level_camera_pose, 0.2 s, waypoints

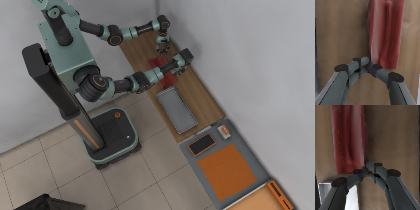R 84 1425 895, -21 97 12, 88 13 45, 0, tips 0 -7 146, 12 5 147, -12 4 147. L -4 1426 1068, -3 97 -25, -88 -14 -44, 0, tips 0 7 146, 12 -4 147, -12 -4 147. Base. Camera 1493, -2 91 42, 100 3 0
R521856474479597512588513545000t500500500i500500500m500500500 L499856517497597475412486456000t500500500i500500500m500500500 B500500500

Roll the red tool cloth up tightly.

R520855473480597512588513545001t500513493i500489495m500492496 L498856517498597476411487455000t500488495i500509496m500509496 B461500500
